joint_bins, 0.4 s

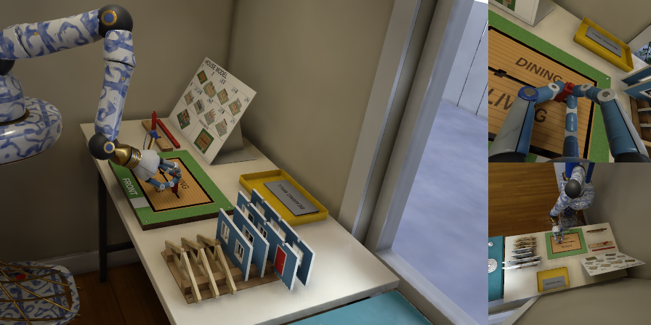R joints 19 64 -31 122 -45 -78 115, 504 -243 56, 85 5 -53, 3 -100 -6, 8, tips 0 -17 147, 7 7 143, -5 7 143. Torso joints 577. Base. Camera 37 -1395 764, 46 76 -46, 88 -46 13

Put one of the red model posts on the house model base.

128 128 128 128 128 128 128 22 128 115 132 135 135 132 120 135 133 128 128 128 128
